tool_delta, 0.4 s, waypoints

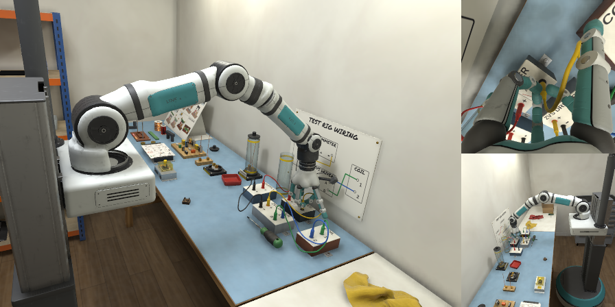R 321 605 1068, 8 100 -3, -97 7 -22, 4, tips 0 -2 132, 100 -32 140, 17 11 130, -7 6 132, -89 -29 145. Base. Camera 665, 2 36 93, 100 -7 0

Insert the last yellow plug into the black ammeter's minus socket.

R500500501500500500513t500485501i511496491m495502502r497508500l480494488
